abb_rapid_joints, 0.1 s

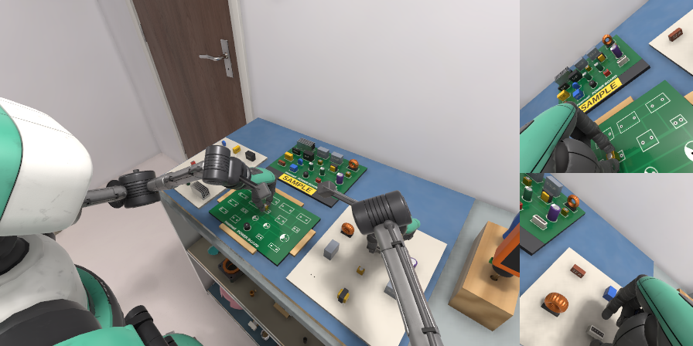R joints 91 66 -72 109 60 -69 45, 602 -268 53, -1 0 -100, 100 0 -1, 16, tips 15 25 125, 15 68 125, 6 44 74, -10 40 66, -22 39 60. L joints 70 16 -55 112 23 -108 62, 530 -3 51, 0 1 -100, -100 -4 0, 0, tips 14 -35 125, 16 -55 126, 6 -45 63, -10 -43 56, -22 -42 51. Torso joints 127. Base. Camera 219 -349 551, 51 57 -64, 69 -72 -10
T_ROB_R: MoveAbsJ [91.2,66.0,-71.8,108.7,59.9,-68.9,45.2], vmax, fine, tool0;
T_ROB_R: g_MoveTo 16.1;
T_ROB_R: Set_thumb [15.1,25.1,124.7];
T_ROB_R: Set_index [15.0,68.3,125.5];
T_ROB_R: Set_middle [6.4,44.1,74.4];
T_ROB_R: Set_ring [-10.1,40.0,66.1];
T_ROB_R: Set_little [-21.6,38.7,59.6];
T_ROB_L: MoveAbsJ [70.0,16.4,-55.0,112.2,22.5,-108.5,61.9], vmax, fine, tool0;
T_ROB_L: g_MoveTo 0.0;
T_ROB_L: Set_thumb [14.2,-35.4,124.8];
T_ROB_L: Set_index [16.3,-54.9,126.1];
T_ROB_L: Set_middle [6.5,-44.8,62.9];
T_ROB_L: Set_ring [-10.1,-42.6,56.2];
T_ROB_L: Set_little [-21.7,-41.7,51.1];
Set_torso [126.5];
Set_base [0.0,0.0,0.0];

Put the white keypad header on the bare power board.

T_ROB_R: MoveAbsJ [91.2,65.9,-71.8,108.9,59.7,-68.9,45.4], vmax, fine, tool0;
T_ROB_R: Set_thumb [15.3,25.5,124.7];
T_ROB_R: Set_index [14.8,68.1,125.6];
T_ROB_R: Set_middle [6.4,44.0,74.4];
T_ROB_R: Set_ring [-10.1,40.6,65.3];
T_ROB_R: Set_little [-21.2,38.7,59.3];
T_ROB_L: MoveAbsJ [69.8,16.6,-54.9,112.4,22.6,-108.3,61.9], vmax, fine, tool0;
T_ROB_L: Set_thumb [16.2,-43.3,122.4];
T_ROB_L: Set_index [17.6,-46.3,123.2];
T_ROB_L: Set_middle [6.5,-44.8,64.4];
T_ROB_L: Set_ring [-10.2,-42.7,56.6];
T_ROB_L: Set_little [-21.7,-41.7,52.1];
Set_base [0.0,0.1,0.0];
